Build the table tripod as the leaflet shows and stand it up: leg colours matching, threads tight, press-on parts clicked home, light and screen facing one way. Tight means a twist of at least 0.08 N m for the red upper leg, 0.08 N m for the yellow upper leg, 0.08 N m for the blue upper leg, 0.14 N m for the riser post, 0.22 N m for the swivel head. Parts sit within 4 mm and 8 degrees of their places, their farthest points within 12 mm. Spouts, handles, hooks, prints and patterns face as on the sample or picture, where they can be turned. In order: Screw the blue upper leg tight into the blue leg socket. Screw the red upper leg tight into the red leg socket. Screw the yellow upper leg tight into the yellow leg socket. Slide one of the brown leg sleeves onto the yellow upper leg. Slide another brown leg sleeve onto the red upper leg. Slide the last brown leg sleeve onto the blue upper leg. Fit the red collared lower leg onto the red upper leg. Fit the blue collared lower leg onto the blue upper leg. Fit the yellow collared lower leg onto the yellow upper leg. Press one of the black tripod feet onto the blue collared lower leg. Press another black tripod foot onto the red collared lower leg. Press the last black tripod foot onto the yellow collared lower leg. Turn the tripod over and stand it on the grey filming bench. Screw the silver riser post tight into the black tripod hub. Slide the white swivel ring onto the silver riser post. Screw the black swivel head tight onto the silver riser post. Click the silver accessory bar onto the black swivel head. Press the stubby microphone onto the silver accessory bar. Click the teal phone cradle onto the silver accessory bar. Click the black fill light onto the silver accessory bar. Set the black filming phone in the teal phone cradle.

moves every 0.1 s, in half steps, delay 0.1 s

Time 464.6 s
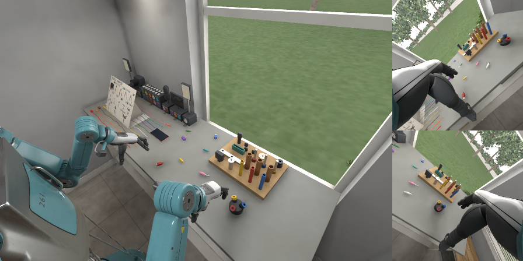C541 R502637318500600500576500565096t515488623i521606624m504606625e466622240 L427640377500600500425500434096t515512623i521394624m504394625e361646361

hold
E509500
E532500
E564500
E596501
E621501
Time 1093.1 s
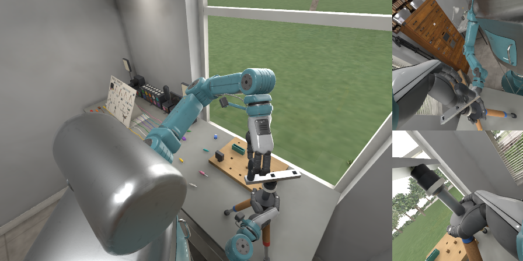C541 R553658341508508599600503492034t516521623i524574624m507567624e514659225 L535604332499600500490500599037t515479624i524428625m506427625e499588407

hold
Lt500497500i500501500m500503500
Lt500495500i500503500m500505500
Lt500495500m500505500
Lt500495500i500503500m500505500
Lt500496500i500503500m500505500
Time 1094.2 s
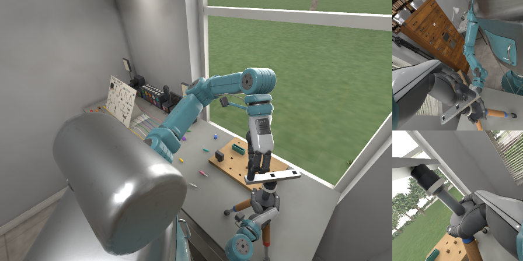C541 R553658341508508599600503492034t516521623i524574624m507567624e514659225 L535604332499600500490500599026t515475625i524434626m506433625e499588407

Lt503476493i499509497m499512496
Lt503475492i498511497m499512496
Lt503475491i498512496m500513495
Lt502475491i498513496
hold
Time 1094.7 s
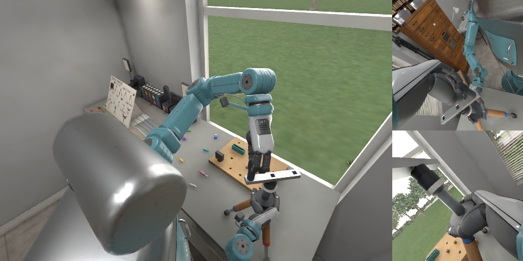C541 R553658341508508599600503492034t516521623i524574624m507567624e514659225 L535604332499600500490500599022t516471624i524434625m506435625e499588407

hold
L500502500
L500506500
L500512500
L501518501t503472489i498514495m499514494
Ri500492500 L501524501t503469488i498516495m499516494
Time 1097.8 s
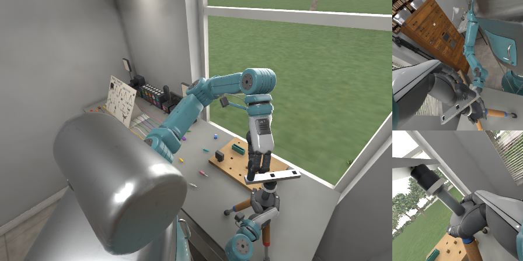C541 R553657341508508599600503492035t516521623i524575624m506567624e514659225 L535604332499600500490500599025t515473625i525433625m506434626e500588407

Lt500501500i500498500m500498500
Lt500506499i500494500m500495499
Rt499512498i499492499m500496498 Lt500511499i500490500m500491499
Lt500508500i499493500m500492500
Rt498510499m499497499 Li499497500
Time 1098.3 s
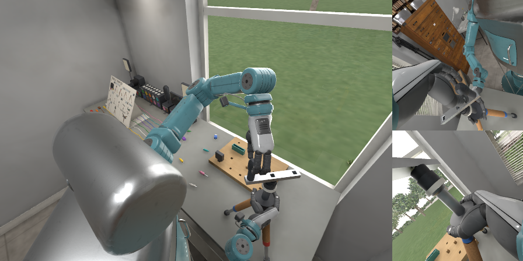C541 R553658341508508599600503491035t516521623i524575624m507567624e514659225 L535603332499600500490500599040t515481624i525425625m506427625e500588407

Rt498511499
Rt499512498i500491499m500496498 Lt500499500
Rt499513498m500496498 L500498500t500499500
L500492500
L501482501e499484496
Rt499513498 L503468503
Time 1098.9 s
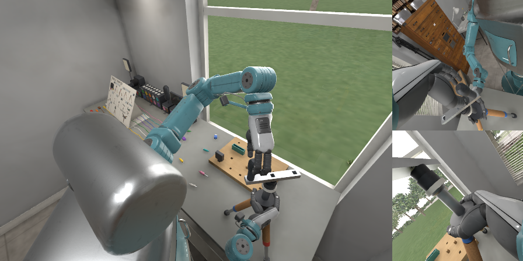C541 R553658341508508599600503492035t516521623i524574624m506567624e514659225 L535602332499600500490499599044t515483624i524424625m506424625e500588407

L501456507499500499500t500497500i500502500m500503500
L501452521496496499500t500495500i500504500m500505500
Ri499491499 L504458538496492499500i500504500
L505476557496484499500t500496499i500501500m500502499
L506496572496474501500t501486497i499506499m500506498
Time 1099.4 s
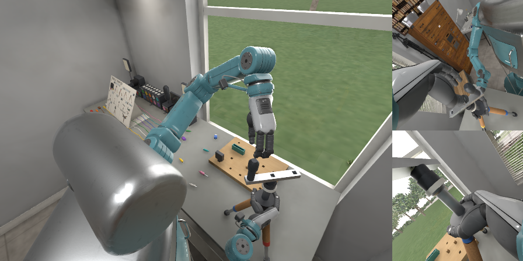C541 R553658341508508599600503492035t516521623i524574624m506567624e514659225 L536591338500600498485502599036t515478624i524427625m506428625e498584406

L507522588496464501500t500499500i500501500m500501500
L509544595497458503500t500492498i500505499m500505499
L507560596499452504500t499507501i501499500m500497501
L507566593501450504500i500499501
L509570592501450504500
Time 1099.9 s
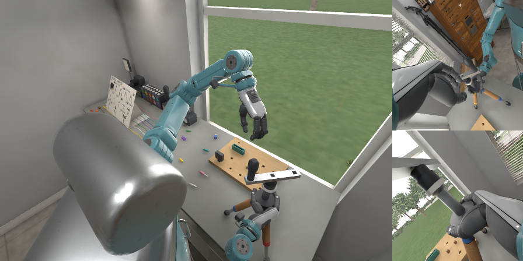C541 R553658341508508599600503492035t516521623i524574624m506567624e514659225 L538601362499600495450504586027t515473623i524431624m506431624e482594416

L509574589501450504500t500503501
L509576586503448503500
L510578585503448503500
L512580584503448503500
Re500500500 L510580582503448503500e451524498
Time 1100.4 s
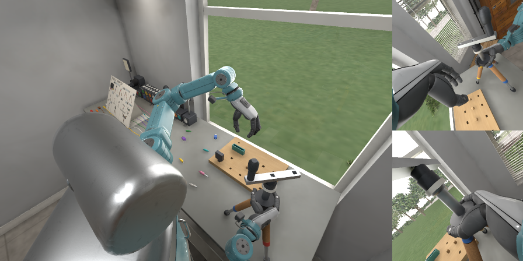C541 R553658341508508599600503492035t516521623i524574624m506567624e514659225 L540622385498600495415501553034t515478624i523429626m506429625e462604420

L510580582503448503500
L512582581504448501500
L512586578504448501500
L513586577504450501500
L515586575504450501500
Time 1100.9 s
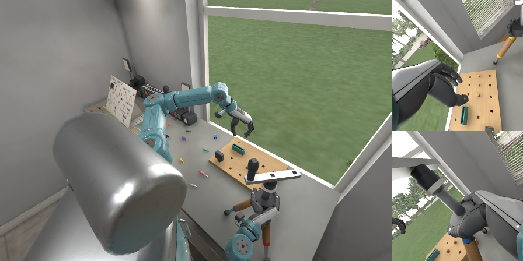C541 R553658341508508599600503492035t516521623i524574624m506567624e514659225 L543644407498600497400498507034t515478624i523429626m506429625e450608419

L516588574504448501500
L517590572503448500500e515504504
L517592570504450499500
L519594565504450499500
L520592561503452497500
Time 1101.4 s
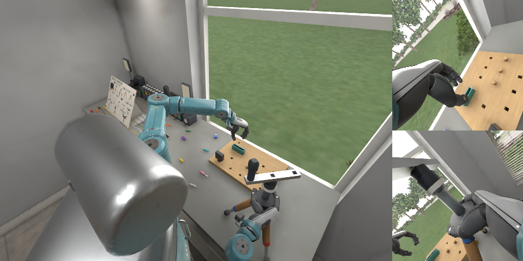C541 R553658341508508599600503492035t516521623i524574624m506567624e515660225 L547669427498600498408497461034t515478624i523429626m506429625e452608419

L519588554503456497500
L518580544503462497500
L517566531503472497500
L512552521501480499500
L507534513501488499500
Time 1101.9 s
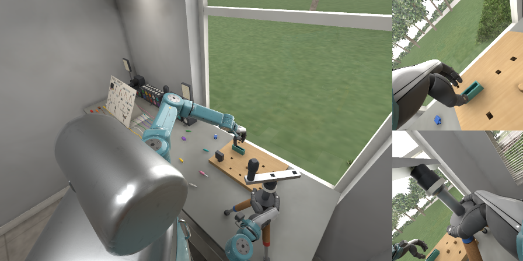C541 R553658341508508599600503491035t516521623i524574624m506567624e515660225 L551690439500600500427499432034t515478624i523429626m506429625e466609419

L503520506
hold
hold
L501500499
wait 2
L501508501
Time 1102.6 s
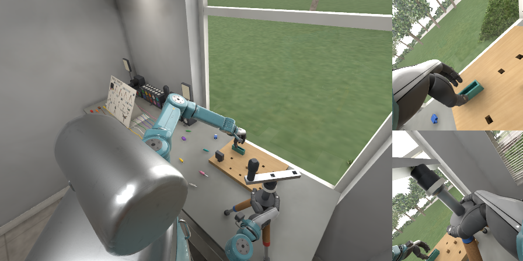C541 R553658341508508599600503492035t516521623i524574624m506567624e515660225 L551693440500600500429500430034t515478624i523429626m506429625e470610419

L503516500499500501500e514496500
L503524500
L503530500
L500534500
L500528500t500496500i500504500m500502500
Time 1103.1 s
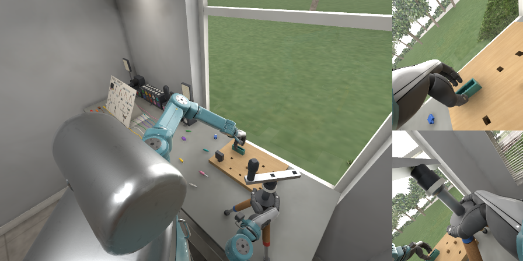C541 R553658341508508599600503492035t516521623i524574624m506567624e514659225 L552697440500600499429499430034t515478624i523429626m506429625e473610419

L500520500t500494500i500506500m500504500
Rt498513498 L500510500i500506500m500504500
Lt500495500i500506500m500504500
Lt500496500i500506500m500504500
L501500501t500496500i500506500m500504500
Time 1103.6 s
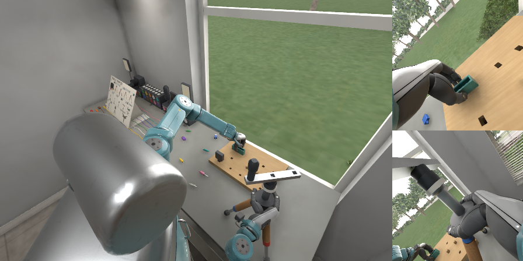C541 R553658341508508599600503492035t516521623i524574624m506567624e514659225 L552703440500600499429499430023t515472624i523436626m506433625e476611418

Lt500498500i500502499m500504500
Lt500501500m500504500
Lm500504500
L500498500t500497499m501500500
L500494500t501490498i500503499m500501499
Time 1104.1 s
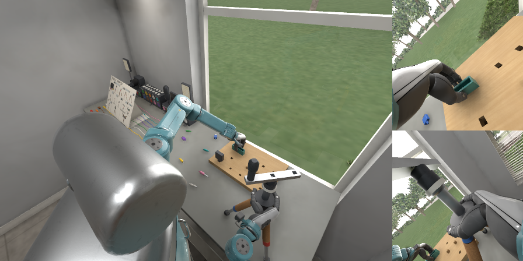C541 R553658341508508599600503492035t516521623i524574624m506567624e514659225 L552703441500600499429499430018t515472625i524439625m506438625e476611418

L500484500t502485496i499506499m500504498
L500474500t502483495i499508498m499507497
L500466500i498509497
L500462500m500508497
L500470500
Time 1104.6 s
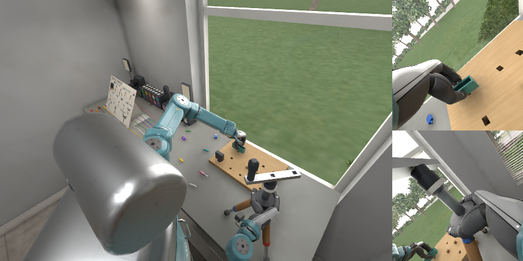C541 R553658341508508599600503492035t516521623i524574624m506567624e514659225 L552697440500600499429500430015t515468624i524439626m506438625e473610419

L501480501i499509497m500507497
hold
L500498500
hold
hold
hold
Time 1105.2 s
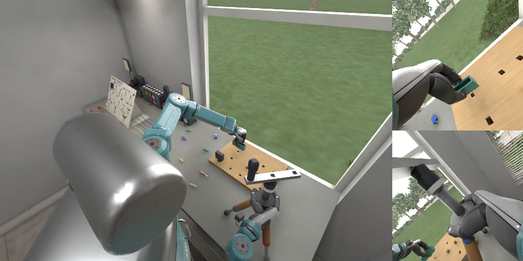C541 R553658341508508599600503492035t516521623i524574624m506567624e514659225 L552693441500600499429499430015t515469624i524439625m507438625e470609419

hold
L500502500
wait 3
L502492493500506500500
L502482484500512500500
L502470473501522499500
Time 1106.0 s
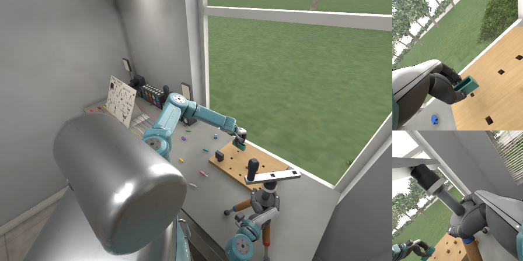C541 R553658341508508599600503492035t516521623i524574624m506567624e514659225 L552692440500600499428499431015t515469624i524439625m507438625e470609419

L503458463500534497500
L503442452500544497500
L504430441500552497500
L504424432499558496500e459500498
L504424429499560496500e468504495
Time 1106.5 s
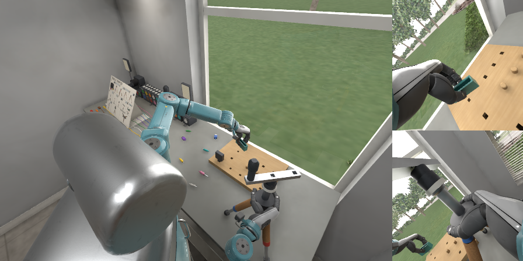C541 R553658341508508599600503492035t516521623i524574624m506567624e514659225 L553681431501600500411501454015t515469624i524439625m507438625e461608420

L505424428500560497500
L505424428501560499500
L504424427501560499500
L504424424500560500500
L505426422500558500500
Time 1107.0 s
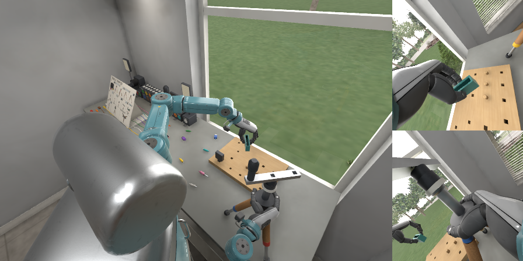C541 R553658341508508599600503492035t516521623i524574624m506567624e514659225 L554659410504600499401504513015t515469624i524439625m507438625e457608419

L505428422501558501500
L505430422500556503500
L504430421500554503500
L502430419500554503500
L504432418500552503500
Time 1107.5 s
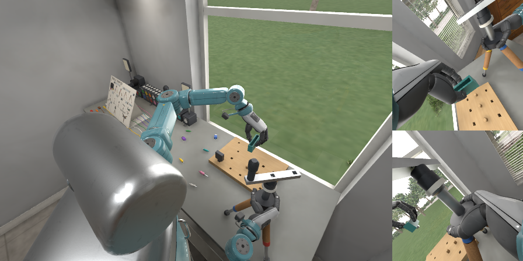C541 R553658341508508599600503492035t516521623i524574624m506567624e514659225 L555639388503600498421503561015t515469624i524439625m507438625e467604419

L504436418500548503500
L503436417500546503500e567466480
L501438415500546503500e568462475
L500440414500542503500e567460471
L498446412500538503500
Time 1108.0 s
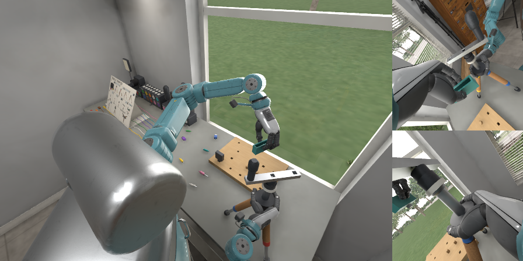C541 R553658341508508599600503491035t516521623i524574624m506567624e514659225 L555621366500600498457502590015t515469624i524439625m506438625e486596415

L497448411499532501500
L496456412499526501500
L494464416500520500500
L494480431500514500500
L494494445499510499500
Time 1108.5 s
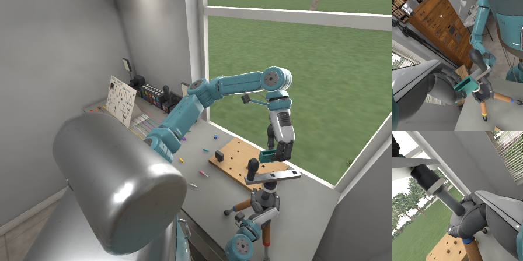C541 R553658341508508599600503492035t516521623i524574624m506567624e514659225 L554609344498600499482501598015t515469624i524439625m506438625e502588406

L495506463
L496512479
L500514492e500500500
L500514497e494496503
Le499502501
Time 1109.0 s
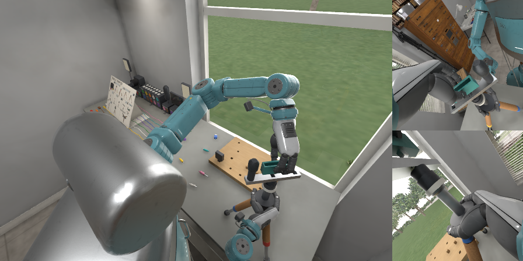C541 R553658341508508599600503492035t516521623i524574624m506567624e514659225 L553609333499600499488501599015t515469624i524439625m506438625e505587403

hold
L501500501
hold
hold
L501502501
L501504501501498501500
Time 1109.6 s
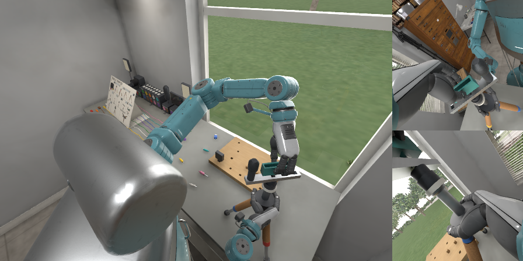C541 R553658341508508599600503492035t516521623i524574624m506567624e515659225 L553610333499600498488501599015t515469624i524439625m506438625e505587403

L500506500501496501500
L500506500
L499506501500498500500
hold
L500504500
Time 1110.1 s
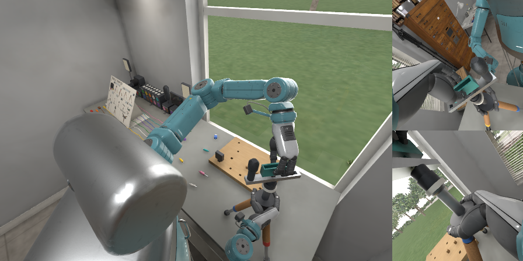C541 R553658341508508599600503492035t516521623i524574624m506567624e515659225 L553612333498600499486501599015t515469624i524439625m506438625e505588403

L501506499
L500506500
L500506500
hold
hold
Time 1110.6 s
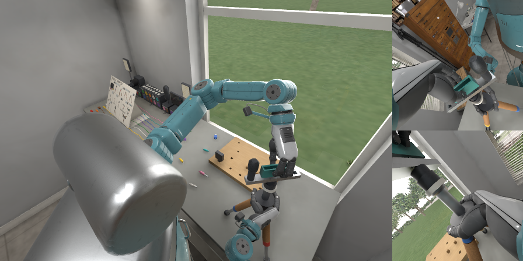C541 R553658341508508599600503492035t516521623i524574624m506567624e515659225 L553613333498600499486501599015t515469624i524439625m506438625e505588404

hold
L500502500501500499500t503476492i498514495m499511495
L500508500t504465485i497520492m499517492
L500514500500500497500t504464483m499517491
L501518501m499518491
L501518501t505464483
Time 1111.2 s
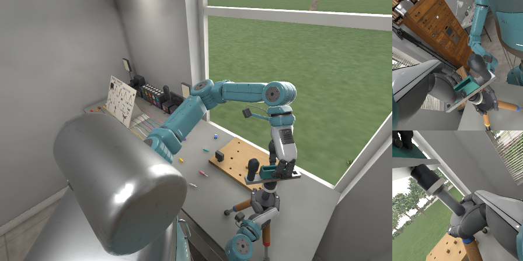C541 R553658341508508599600503492035t516521623i524574624m506567624e515659225 L553615333499600499486500599013t515468624i526441625m507439625e504589404

L501526501t505464483i494519492
L501528501
L501530501t505463482i495518493m496517492
hold
L503528503
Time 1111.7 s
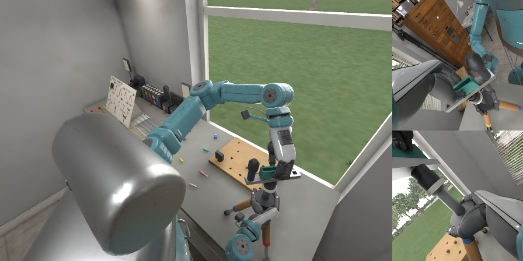C541 R553658341508508599600503492035t516521623i524574624m506568624e515659225 L553615333501600499486501599013t515468624i523441625m509439624e504590405

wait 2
L504524501
L504520501
L504512501
L503502503e497492500
L504498501
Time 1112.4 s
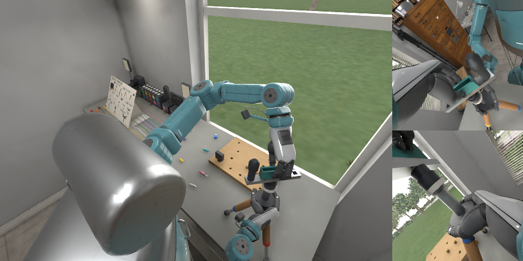C541 R553658341508508599600503492035t516521623i524574624m506568624e515659225 L552615333500600499486501599013t514468624i523440625m507439625e504590404

L503496500
hold
L503496500
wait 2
Lt502480493i499510496m499509496
Lt501500500i500501500m500501500
Lt500501500i500499500m500499500
Lt500501500i499498500m500499500
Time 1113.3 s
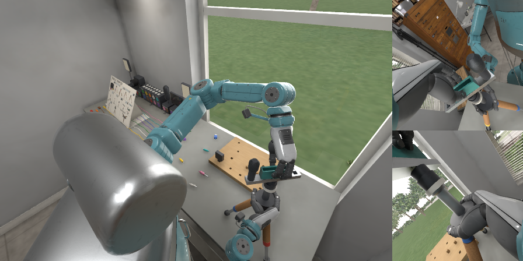C541 R553657341508508599600503492034t516521623i524574624m506567624e515659225 L553615333500600499486501599016t515470624i524439626m507438625e504588404

Lt500501500i499498500m500498500
Lt500502500i500497500m500498500
Lt500508500i500492500m500492500
Li500492500
Lt500505500
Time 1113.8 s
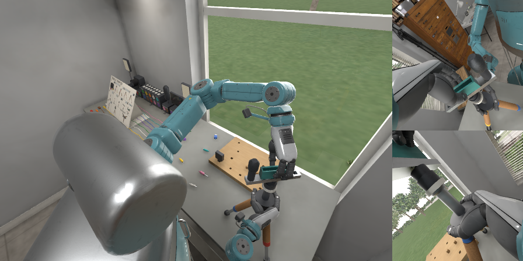C541 R553658341508508599600503492034t516521623i524574624m506567624e515659225 L553614333500600499486501599024t515473625i523435626m507434626e504588404

hold
Lt501500500
hold
L500502500
hold
L500498500
L500492500
L501480501
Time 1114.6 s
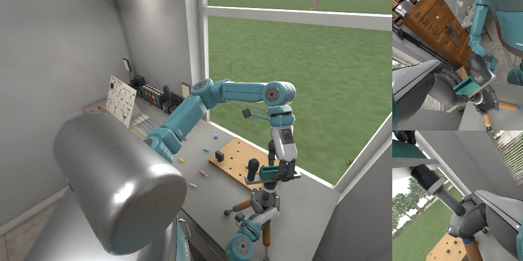C541 R553658341508508599600503492034t516521623i524574624m506567624e514659225 L553614333500600499486500599035t515478625i523429626m507428626e504588404

L501466501
L501456507
L501452518
L501460533500496500500
L498474544500490500500
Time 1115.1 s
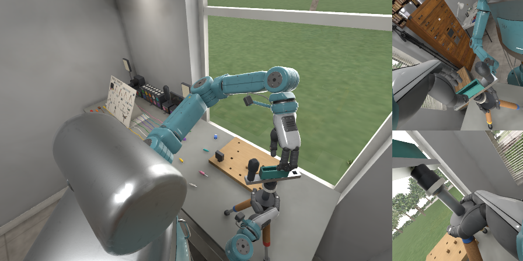C541 R553658341508508599600503492035t516521623i524574624m506567624e514659225 L553605335500600499486501599035t515478625i523429626m507428626e505585403

L495496558500480500500t500501500i501499500m499499500
L489520569500470500500
L482542576500460500500
L478560577500450500500
L474570576500444500500
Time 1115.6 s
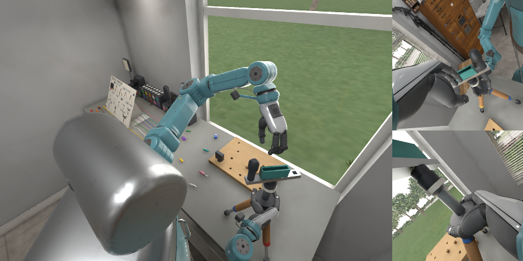C541 R553658341508508599600503492035t516521623i524574624m506567624e514659225 L551606351500600499464501593036t515479625i524428626m506427626e493590411

L469576575500442500500
L468576573500442500500
L468578573500442500500
L469578575500442500500
Re499502501 L469578575497444500500e405546497
